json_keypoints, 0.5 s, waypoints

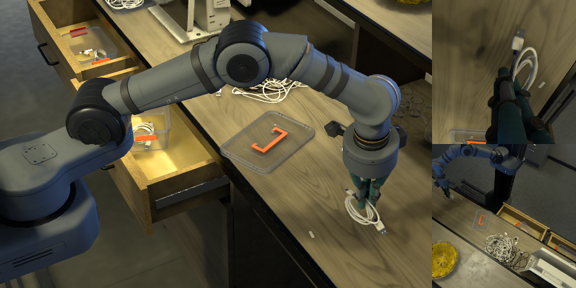R 670 -181 277, 17 13 -98, -50 -84 -20, 8. Base. Camera -33 -957 1235, 34 71 -62, 89 -45 -3
{"arm": {"points": [649.4, -196.8, 394.0, 677.1, -169.2, 279.7, 663.3, -192.5, 274.1]}, "base": [0.0, 0.0, 0.000]}

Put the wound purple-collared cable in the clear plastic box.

{"arm": {"points": [643.5, -200.9, 405.9, 673.5, -171.8, 292.9, 663.2, -189.2, 287.7]}, "base": [0.0, 0.2, 0.000]}
